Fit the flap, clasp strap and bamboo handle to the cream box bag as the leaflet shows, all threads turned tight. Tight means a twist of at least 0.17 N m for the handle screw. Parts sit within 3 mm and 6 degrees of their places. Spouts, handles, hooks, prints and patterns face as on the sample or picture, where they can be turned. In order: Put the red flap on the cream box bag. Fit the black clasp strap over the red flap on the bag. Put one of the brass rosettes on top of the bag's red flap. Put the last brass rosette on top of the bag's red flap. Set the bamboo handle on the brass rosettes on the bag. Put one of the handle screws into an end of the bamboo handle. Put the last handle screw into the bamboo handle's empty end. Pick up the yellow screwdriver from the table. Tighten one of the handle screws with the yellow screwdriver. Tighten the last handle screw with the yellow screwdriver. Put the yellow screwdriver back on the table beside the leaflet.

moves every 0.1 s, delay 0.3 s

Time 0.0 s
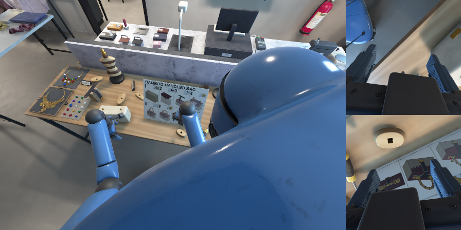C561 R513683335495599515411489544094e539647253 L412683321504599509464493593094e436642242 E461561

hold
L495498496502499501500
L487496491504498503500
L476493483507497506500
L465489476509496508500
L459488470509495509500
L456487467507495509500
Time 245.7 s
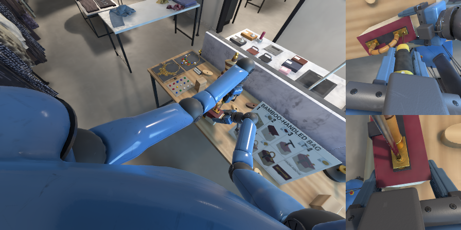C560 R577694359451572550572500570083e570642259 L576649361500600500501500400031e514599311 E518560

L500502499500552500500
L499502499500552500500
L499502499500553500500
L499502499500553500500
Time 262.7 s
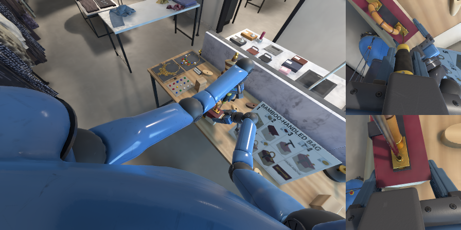C560 R577694359451572550572500570083e570642259 L576649361500600500593500463031e514599311 E518560

L500502499500553500500
L500502499500553500500
L500502499500553500500
L499502499500553500500
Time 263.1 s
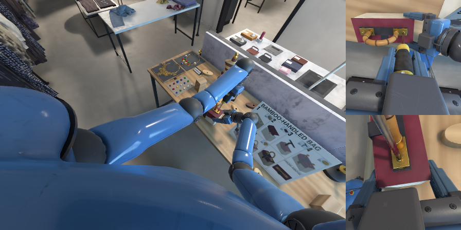C560 R577694359451572550572500570083e570642259 L576649361500600500539500408031e514599311 E518560

L500502501499553500500
L499502501499553500500
L500502499500553500500
L500502498501552500500
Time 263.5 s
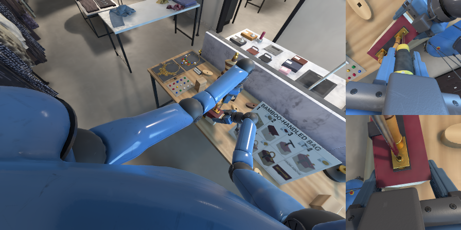C560 R577694359451572550572500570083e570642259 L576649361500600500462500407031e515599311 E518560

L500502499500552500500
L499502500499553500500
L499502501499553500500
L498502500500549499500
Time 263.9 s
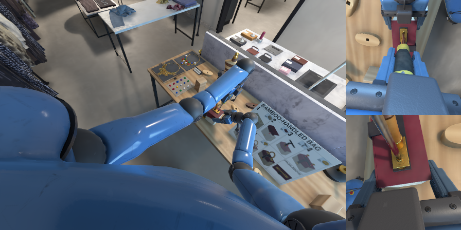C560 R577694359451572550572500570083e570642259 L576649360499600500408500461031e515599310 E518560

L498502500500531499500
L500502500500511500500
hold
hold
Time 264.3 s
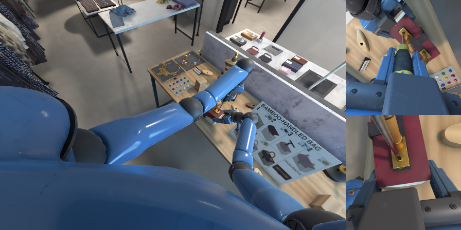C560 R577694359451572550572500570083e570642259 L576649360500600500405500532031e514600311 E518560

L499498500
L500495500500496500500
L500495500500476500500
L500497500500455500500
